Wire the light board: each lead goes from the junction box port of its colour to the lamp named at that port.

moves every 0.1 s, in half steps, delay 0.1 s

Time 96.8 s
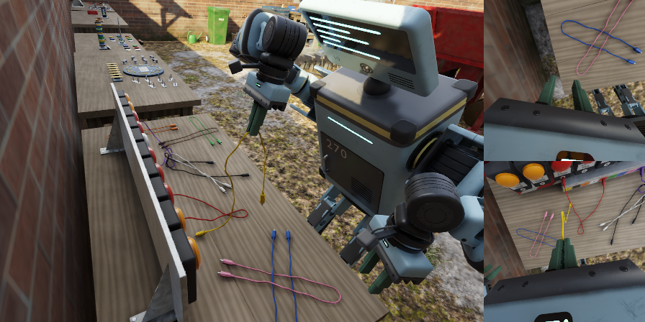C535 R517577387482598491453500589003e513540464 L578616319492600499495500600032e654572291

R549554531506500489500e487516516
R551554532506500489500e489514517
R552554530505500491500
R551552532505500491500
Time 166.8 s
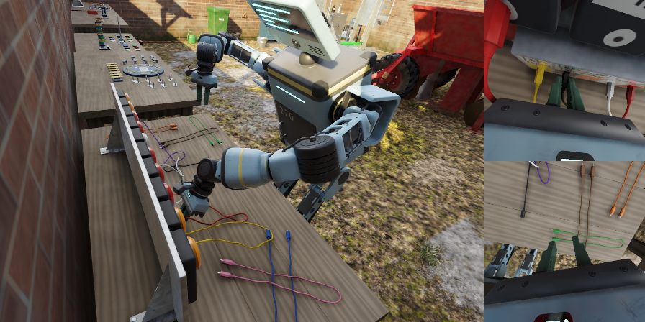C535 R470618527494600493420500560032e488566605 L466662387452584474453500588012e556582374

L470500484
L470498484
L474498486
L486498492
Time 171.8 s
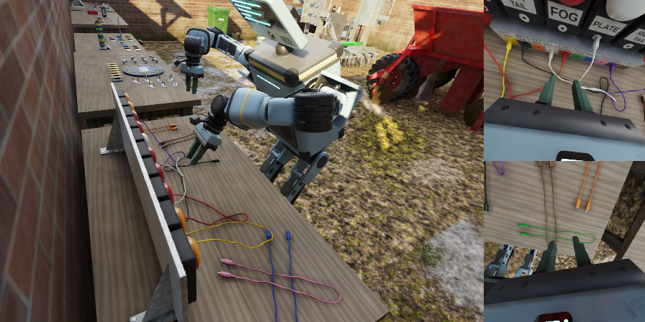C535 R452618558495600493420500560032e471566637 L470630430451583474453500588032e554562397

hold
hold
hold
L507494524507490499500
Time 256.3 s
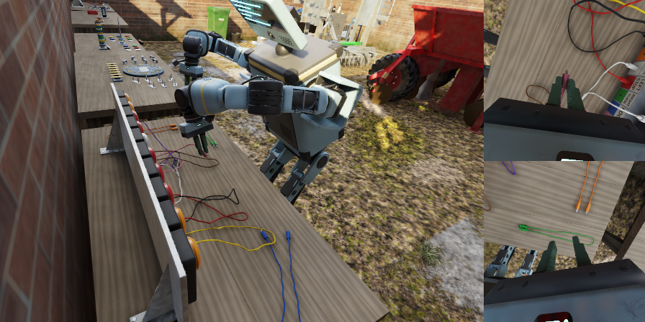C535 R450618558495600493420500560032e469572636 L478635454525595482420510441012e526565420

L453480525508558515500
L452484526505560516500e492490514
L452488526501560514500e491488518
L452490526497560514500
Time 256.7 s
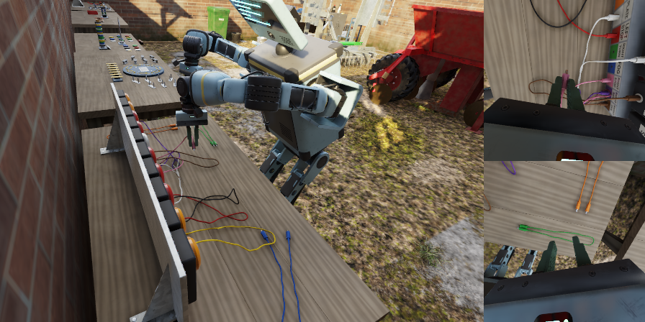C535 R450618557495600493420500560032e469572636 L468631459505598480402501482012e525563423

L452494526495558513500
L450494525492558514500
L448500524488558514500
L447502526486558513500
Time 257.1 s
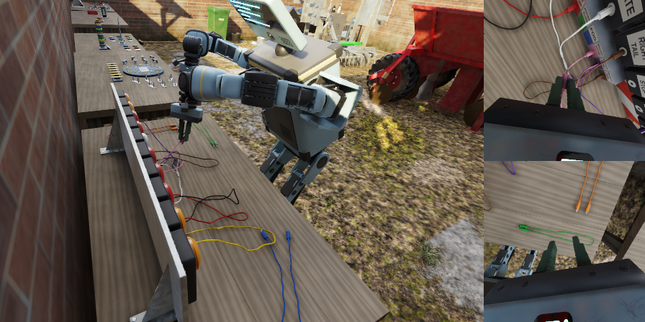C535 R450618557495600493420500560032e468573636 L457630465485596477404492528012e522562427

L446504525484556512500
L442506523482554513500
L438510523478554511500
L431514522476552510500
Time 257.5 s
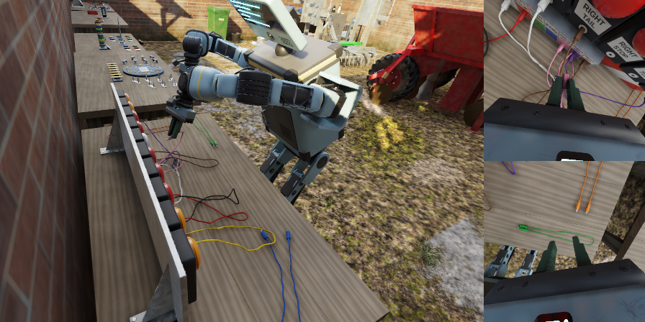C535 R450618558495600493420500560032e468573636 L444631471466591475426490566012e519563432

L425520521478546511500
L420526518481536510500
L425532509486524506500
L436530500
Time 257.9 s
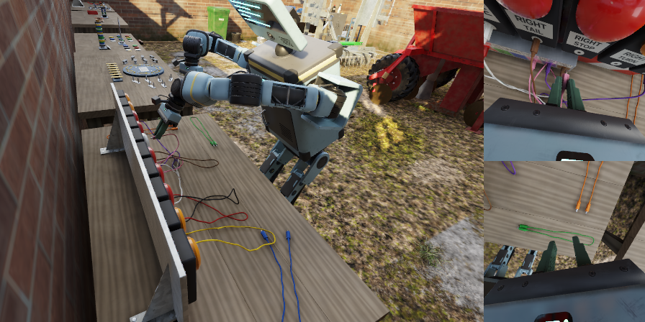C535 R450618558495600493420500560032e468573636 L427635475452584474451499587012e513568442

L457522495
L483510498
L496502498
hold
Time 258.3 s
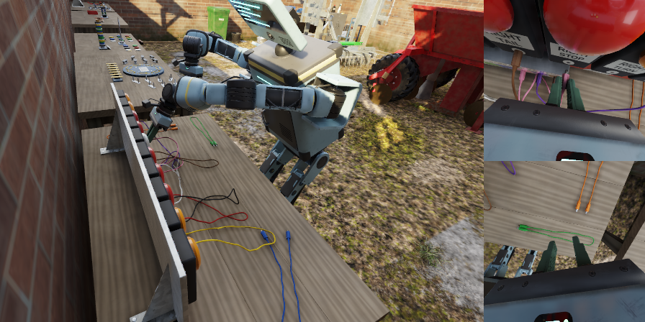C535 R450618557495600493420500560032e468573636 L420639474451583474453500588012e510575449

hold
hold
hold
hold
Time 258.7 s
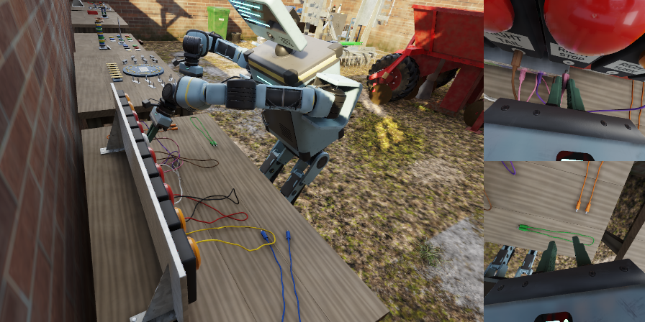C535 R450618558495600493420500560032e468573636 L420639474451583474453500588012e510575449

hold
L493498496
L485498494499500502500
L483500493
L486500492
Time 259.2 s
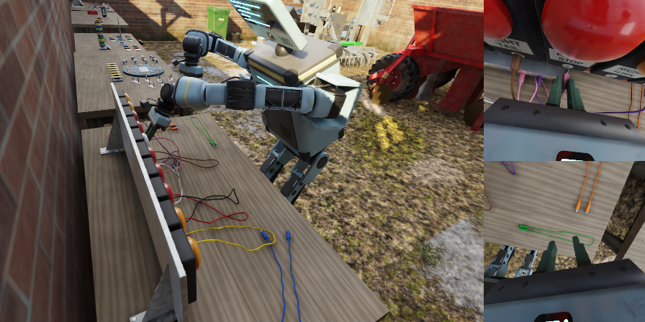C535 R450618558495600493420500560032e468573636 L418639474450583473453500588012e510575450

L486500492
L488502493
L486502492
L482502491
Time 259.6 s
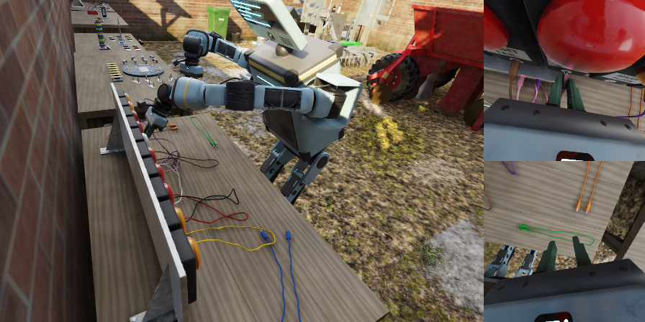C535 R451618558495600493420500560032e468573636 L416639472451583473452500588012e509577451

L483502489
hold
hold
hold
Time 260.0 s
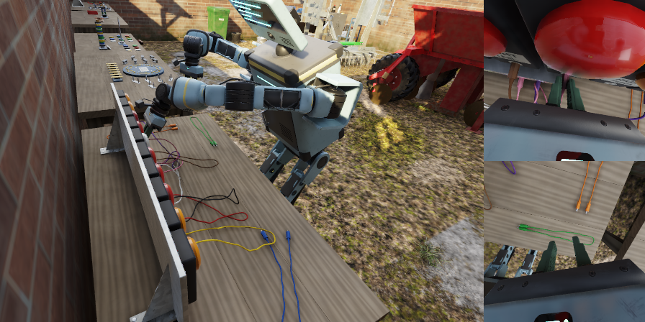C535 R451618558495600493420500560032e469573636 L415639472451583473452500588012e509578453

L482502491
L475500487
L475500487
L477500488
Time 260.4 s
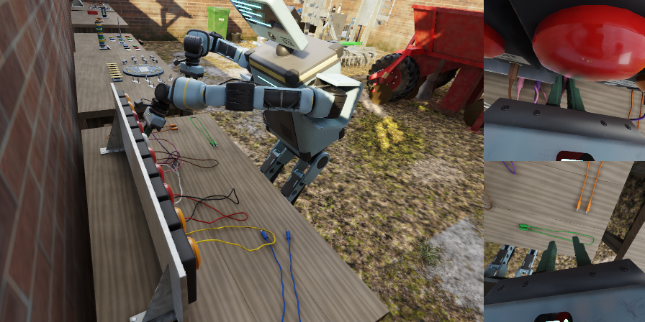C535 R451618558494600493420500560032e469573636 L414639472452584474452501588012e509579454

L489500494
L502500501
L504500502
hold
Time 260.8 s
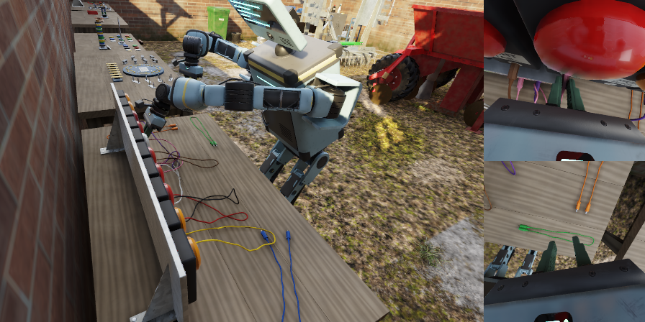C535 R450618557495600493420500560032e468573636 L414639472451583473452500588012e509578452

hold
hold
L504498502500500500520
hold
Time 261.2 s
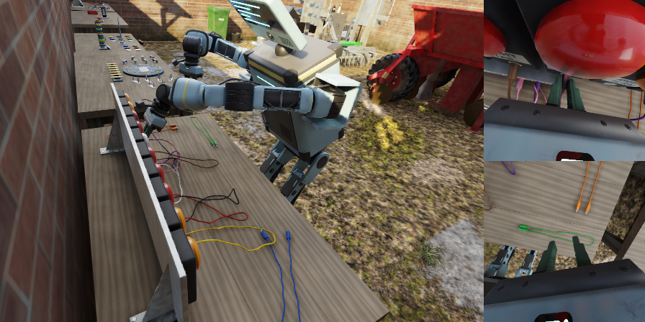C535 R450618557495600493420500560032e468573636 L414639472450582473453500588013e509577452

hold
hold
L504498502
L525484516
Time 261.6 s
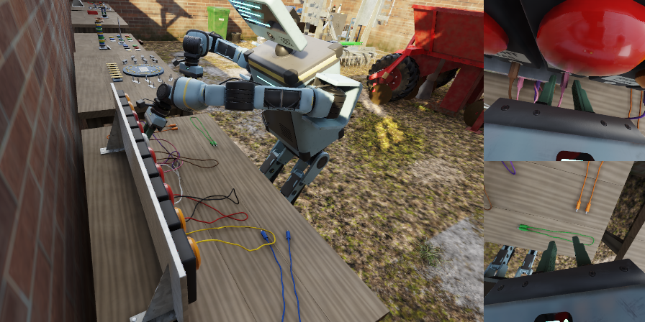C535 R450618558495600493420500560032e468573636 L415639472450583473453500588032e509577452

L554466531e512450473
L577454542e519432469
L587450545
L571452536
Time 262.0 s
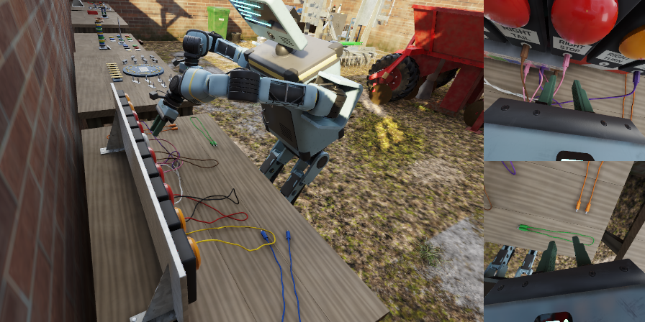C535 R451618558495600493420500560032e469572636 L428631479450582473453500588032e512567446

L547458523
L523474512
L507492504
hold
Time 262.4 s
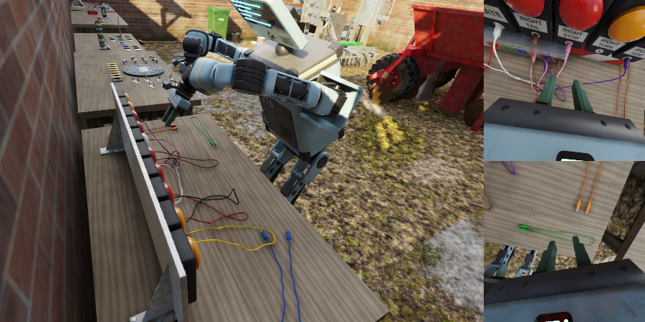C535 R451618558495600493420500560032e469572636 L437624484450582473453500588032e515559444

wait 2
B500499500
B500495500
B500490500
B500484500
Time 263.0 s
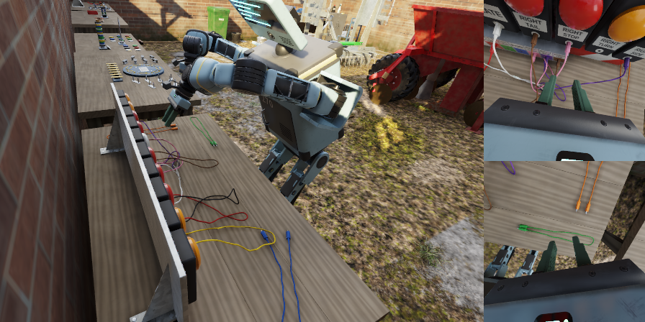C535 R450618558495600493420500560032e468572636 L437624484450583473452500588032e514559444

R498502504 B500479500
B499475500
B499472500
B500469500
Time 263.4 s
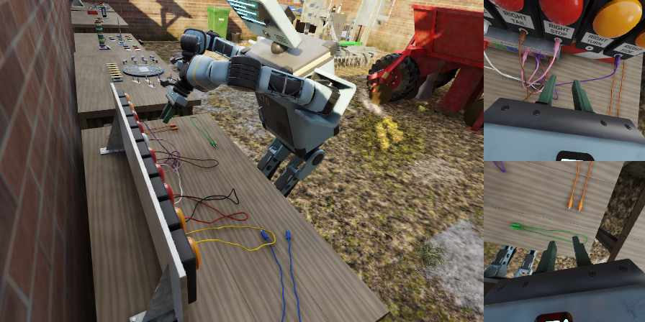C535 R446618566495600493420500560032e464572644 L432624492450583473452500588032e510559452

B500467500
B499465500
B499464500
B500465500
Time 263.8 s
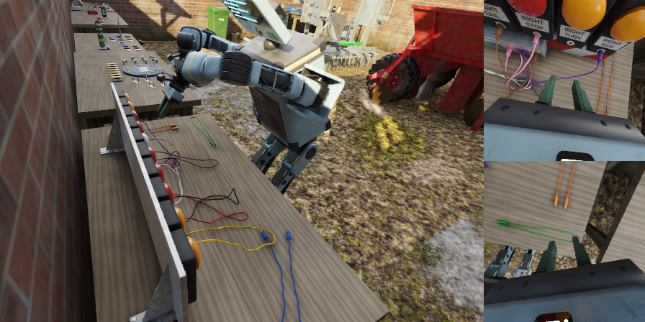C535 R439618579495600493420500560032e457572657 L426624505450583473452500588032e504559465

B500467500
L499500497 B500468500
B499471499
B499474499
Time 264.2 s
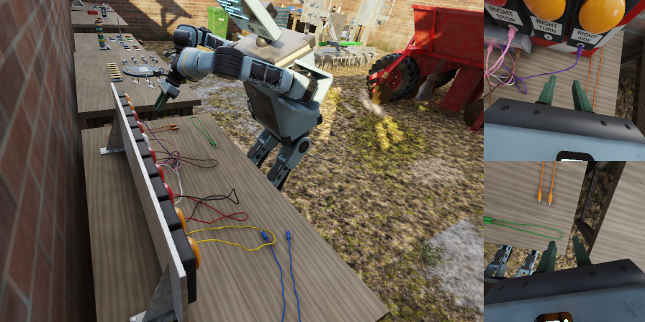C535 R432618592495600493420500560032e450572670 L418624519450583473452500588032e497559478

B500478500
B500483500
B500488500
B500493500
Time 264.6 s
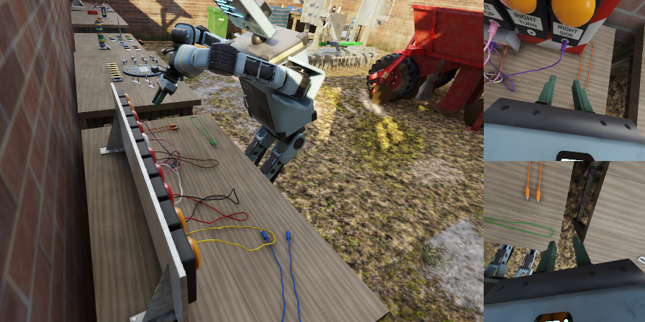C535 R427618602495600493420500560032e446572680 L414624528450583473453500588032e492559488

hold
hold
hold
hold
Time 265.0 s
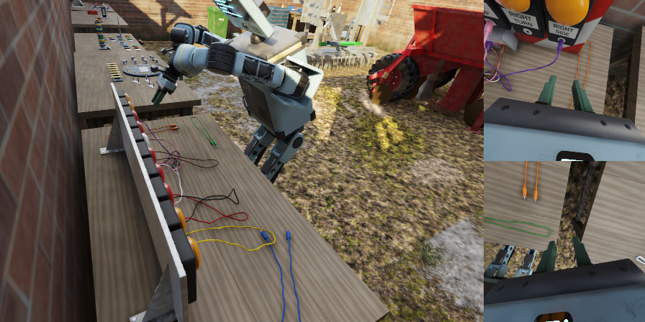C535 R427618603495600493420500560032e445572681 L413624529450583473453500588032e491559489

hold
L532500499503494499500
L567498497508484498500
L583496497516470495500
